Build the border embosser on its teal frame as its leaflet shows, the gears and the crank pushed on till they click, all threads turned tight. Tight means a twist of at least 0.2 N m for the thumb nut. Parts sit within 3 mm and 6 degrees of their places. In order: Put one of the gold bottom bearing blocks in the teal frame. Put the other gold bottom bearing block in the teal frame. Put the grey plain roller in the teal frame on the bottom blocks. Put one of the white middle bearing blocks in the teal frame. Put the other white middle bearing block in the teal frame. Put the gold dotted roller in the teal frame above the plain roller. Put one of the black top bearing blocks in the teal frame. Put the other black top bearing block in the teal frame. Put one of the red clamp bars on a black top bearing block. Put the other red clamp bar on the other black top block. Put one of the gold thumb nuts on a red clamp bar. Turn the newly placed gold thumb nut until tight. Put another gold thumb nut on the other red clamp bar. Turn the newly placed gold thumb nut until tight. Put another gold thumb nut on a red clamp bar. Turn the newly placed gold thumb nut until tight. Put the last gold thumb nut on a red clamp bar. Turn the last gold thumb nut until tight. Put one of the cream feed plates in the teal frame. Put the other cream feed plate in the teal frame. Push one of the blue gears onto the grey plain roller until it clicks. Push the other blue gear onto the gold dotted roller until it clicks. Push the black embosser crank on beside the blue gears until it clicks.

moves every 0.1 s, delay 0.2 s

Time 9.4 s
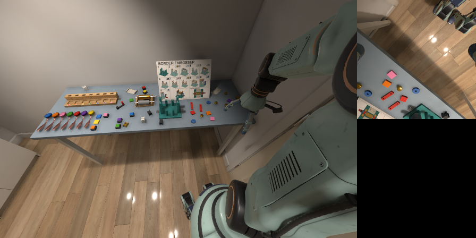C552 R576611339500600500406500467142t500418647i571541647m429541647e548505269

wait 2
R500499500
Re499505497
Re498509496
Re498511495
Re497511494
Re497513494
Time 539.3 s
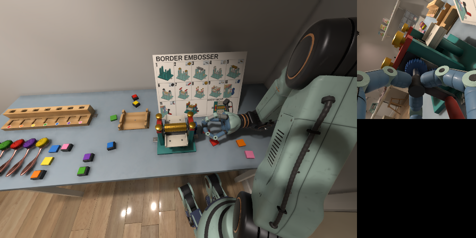C552 R526602322401504491505600498015t500484632i514507632m486507632e563521298

R496500500501500501500
R495500500501500502500m512497493
R497500500
hold
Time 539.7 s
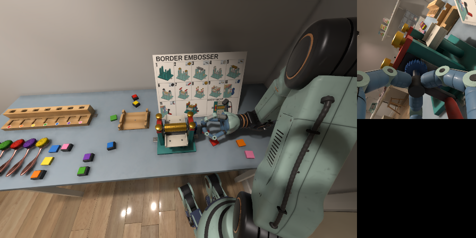C552 R524602321400503491503600498015t500484632i514507632m486507632e562521299

hold
R499500500501498501500
R499500499501497502500
hold
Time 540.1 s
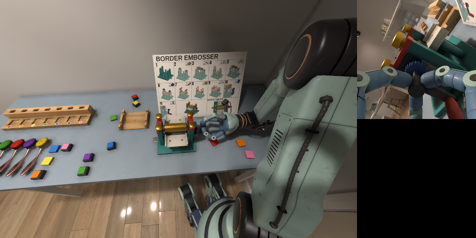C552 R524602321401502489502600499015t500484632i514507632m486507632e562522299

hold
R499500500i489498493
R498501500
R497501500
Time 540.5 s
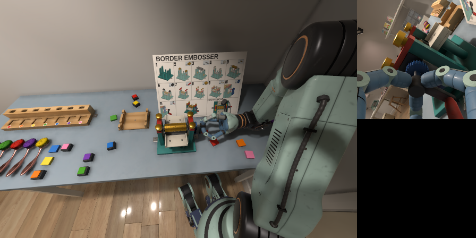C552 R524602321401501488501600499015t500484632i514507632m486507632e562522300

R496500500501501501500
R496500500
R497500499
hold
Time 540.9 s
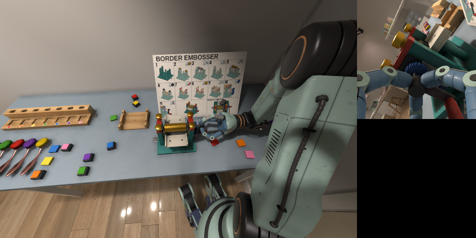C552 R522602321401500489500600500015t500484632i514507632m486507632e562522300

R499500500
hold
Rm512498492
hold
R499500500
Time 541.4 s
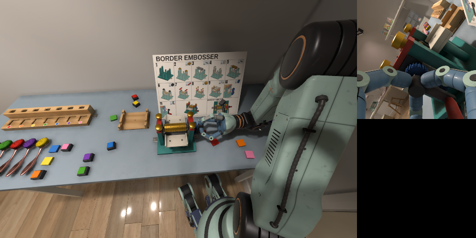C552 R522602321401500489500600500015t500484632i514507632m486507632e561522300

R497500500
R495500500
R494500500500501500500
R495500500
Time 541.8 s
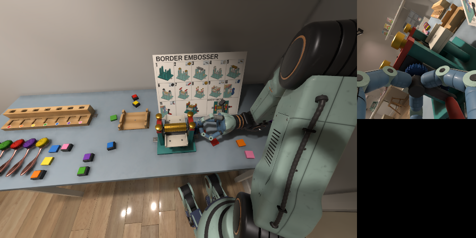C552 R521602321401500489500600500015t500484632i514507632m486508632e561522300

R496500499t500502500
hold
R497500500
hold
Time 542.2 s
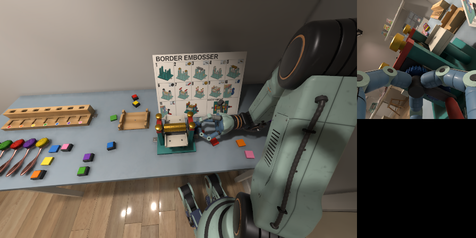C552 R519602321401500490500600500015t500484632i514507631m486507631e560522300

R497500500i489498494
hold
Rt500502499
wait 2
R498500500
R500500500
R502500500m512498493
R504500500
R505500500
R504500500i489498494
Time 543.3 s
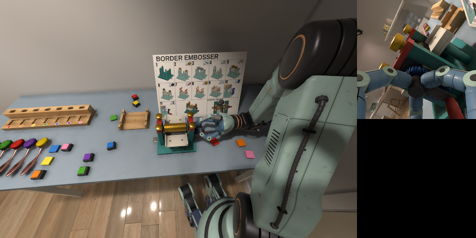C552 R520602321401500490500600500015t500484632i514507631m486508632e561522300

Rt500503499m513497492
hold
Ri488498493
Rm512497492
hold
R500501501
R497501500t500502499i491498495m509498494
Rt500501500i497500499m503499499
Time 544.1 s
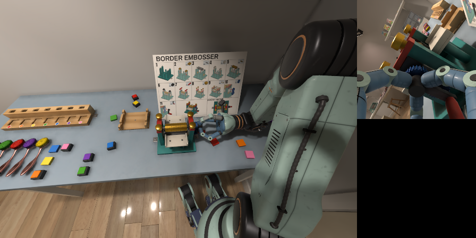C552 R521602321401500490500600500015t500485633i514507632m486508632e561522300

R498500500t500499500i501501500m499501500
Rt500497500i503502500m497502500
Rt500495500i505503500m496503500
Rt500485501i513507500m487508500
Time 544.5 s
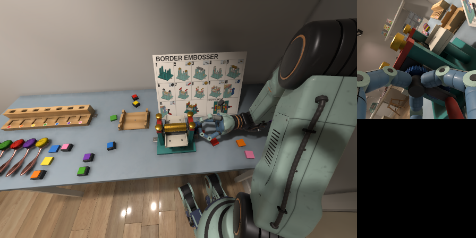C552 R520602321401500490500600500018t500483633i515508632m485508632e560522300

Rt500487500i510506500m490506500
Rt500492500
hold
hold
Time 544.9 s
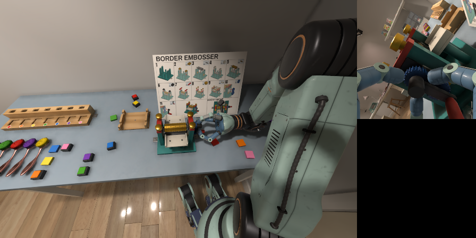C552 R520602321401500490500600500043t500470633i525514632m475515632e560522300

hold
R503500500
R507499501
R511499501
R513499501
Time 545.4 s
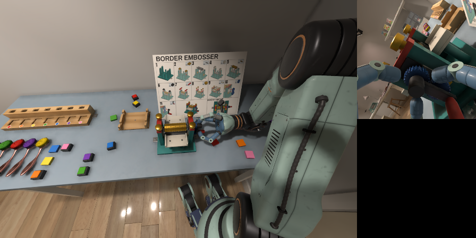C552 R521602321401500490500600500044t500470633i526515632m474515632e561522300

R516498501
R517497501t500497502i506504507m494504507
R514491501t500492509i509505512m491505512
R510485501t500488512i510506512m490505512
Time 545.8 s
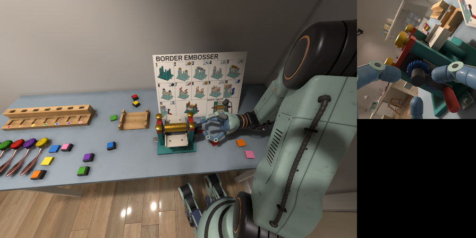C552 R528601321401500490500600500046t500469634i527515633m473516634e564522300

R510477501m494503507
R511473501
R511474501t500498502
R509478501t500499499
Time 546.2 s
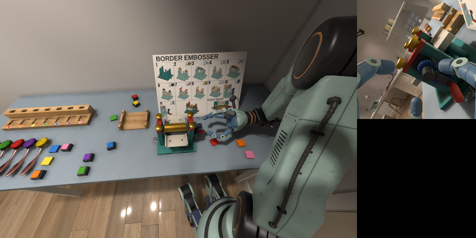C552 R533592322401501490501600500069t500458646i537521645m463521645e563518294

R506484500t500499499
R505488500
R503493500
hold
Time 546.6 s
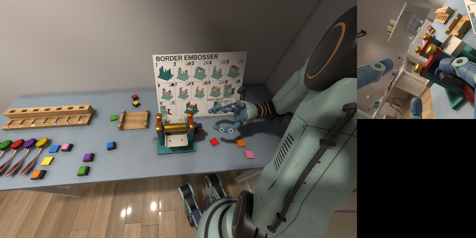C552 R536585322401501490501600500070t500457645i537521645m463521646e562515289

hold
hold
hold
hold
